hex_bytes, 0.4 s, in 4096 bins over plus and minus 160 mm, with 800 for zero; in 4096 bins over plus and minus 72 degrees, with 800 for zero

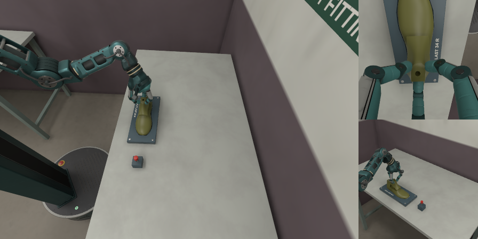R -143 606 525, -1 100 2, -84 -2 55, 24, tips 0 -20 152, 18 10 152, -18 10 152. Base. Camera 724, 4 82 57, 100 -4 0

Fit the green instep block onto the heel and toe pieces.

7CA8268517FD806800EFA8008008008008008008008007F4800800800
